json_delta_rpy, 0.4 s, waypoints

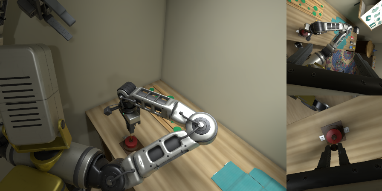R 296 -175 130, 1 0 -100, 69 72 0, 19. L 226 -44 581, 1 -71 -70, -54 -60 59, 110. Base. Camera -181 -378 754, 73 22 -64, 29 -96 0

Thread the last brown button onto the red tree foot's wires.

{"right": {"position": {"x": -1.0, "y": -0.1, "z": -44.8}, "rotation": {"roll": 0.0, "pitch": 0.0, "yaw": 0.1}, "grip": 0.12}, "left": {"position": {"x": 0.1, "y": -0.1, "z": 0.0}}, "base": {"forward": -0.1, "left": 0.0, "turn_left": 0.0}}
